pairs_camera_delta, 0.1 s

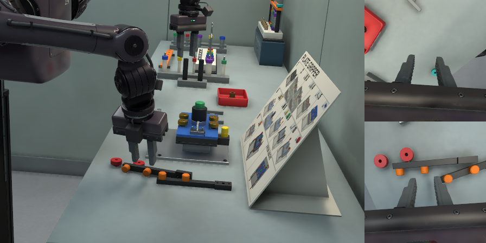R -86 81 1227, 4 80 60, 95 15 -28, 30. L 13 -219 1747, -6 95 32, -83 13 -55, 36. Base. Camera 525, 6 -95 -32

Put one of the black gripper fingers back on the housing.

R: position x=+1 y=+9 z=+9 rotation rx=+0.3 ry=-0.2 rz=-0.3 | L: position x=+0 y=+0 z=+0 | base forward=+0 left=+0 turn_left=+0.0
